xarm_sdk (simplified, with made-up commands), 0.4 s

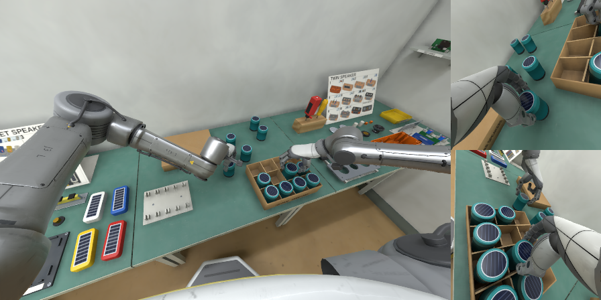R 476 -354 101, 0 0 -100, 57 82 0, 50, tips 13 17 134, 25 83 136, 7 83 136, -11 47 60. L 554 -89 78, 0 0 -100, -89 46 0, 51, tips 13 -16 134, 26 -83 136, 7 -84 136, -11 -43 71. Base. Camera 133 -14 648, 66 -9 -74, -14 -99 0
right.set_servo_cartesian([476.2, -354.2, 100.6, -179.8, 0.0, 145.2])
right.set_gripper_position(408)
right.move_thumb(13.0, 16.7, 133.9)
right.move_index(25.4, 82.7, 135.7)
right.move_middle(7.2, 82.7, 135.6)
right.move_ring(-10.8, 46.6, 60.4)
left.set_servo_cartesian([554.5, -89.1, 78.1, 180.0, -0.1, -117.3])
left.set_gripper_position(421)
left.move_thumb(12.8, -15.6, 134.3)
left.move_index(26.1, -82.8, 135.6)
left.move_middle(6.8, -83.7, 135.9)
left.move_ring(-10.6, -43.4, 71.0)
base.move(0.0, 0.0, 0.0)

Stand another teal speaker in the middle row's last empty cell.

right.set_servo_cartesian([476.0, -354.3, 82.0, -179.9, 0.1, 145.2])
right.set_gripper_position(286)
right.move_thumb(13.5, 30.2, 131.9)
right.move_index(24.9, 75.8, 134.7)
right.move_middle(7.1, 75.4, 134.0)
right.move_ring(-10.8, 45.9, 60.8)
left.set_servo_cartesian([554.8, -89.2, 78.3, 180.0, -0.1, -117.2])
left.set_gripper_position(289)
left.move_thumb(13.6, -31.4, 131.9)
left.move_index(25.0, -76.2, 134.5)
left.move_middle(6.7, -75.3, 133.5)
left.move_ring(-10.6, -43.4, 68.0)
